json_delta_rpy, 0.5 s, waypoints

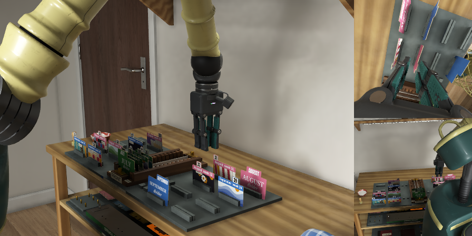R 665 -324 141, 0 1 -100, -93 36 0, 24. Camera -486 -1029 541, 80 56 -24, 57 -82 -2

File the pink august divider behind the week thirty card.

{"arm": {"position": {"x": 26.3, "y": -121.7, "z": -25.3}, "rotation": {"roll": -0.4, "pitch": 0.0, "yaw": 0.0}}}
